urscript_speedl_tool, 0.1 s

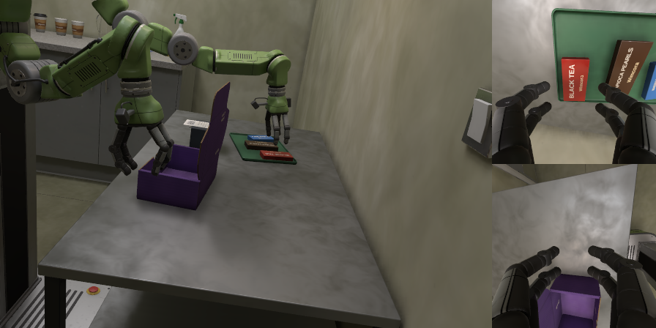R -165 342 859, 17 98 -3, -98 17 12, 43, tips 19 -29 147, 18 30 146, -18 30 147, -18 -30 147. L 172 409 1480, 18 98 4, -21 0 98, 73, tips 19 44 146, 18 -45 147, -18 -45 147, -18 44 147. Base. Camera 496, 5 34 94, 99 -15 0

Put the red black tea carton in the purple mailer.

speedl(in_tool([0.000, 0.000, 0.000, 0.00, 0.00, 0.00]), a=5) # right
rq_move(168) # right
set_thumb([0.000, 0.000, 0.000]) # right
set_index([0.000, 0.000, 0.000]) # right
set_middle([0.000, 0.000, 0.000]) # right
set_ring([0.000, 0.000, 0.000]) # right
speedl(in_tool([0.007, 0.008, 0.076, 0.00, 0.00, 0.00]), a=5) # left
rq_move(113) # left
set_thumb([0.000, -0.032, 0.000]) # left
set_index([0.000, 0.036, 0.002]) # left
set_middle([0.000, 0.028, 0.000]) # left
set_ring([0.000, -0.030, 0.000]) # left
set_base([0.000, 0.000, 0.00])
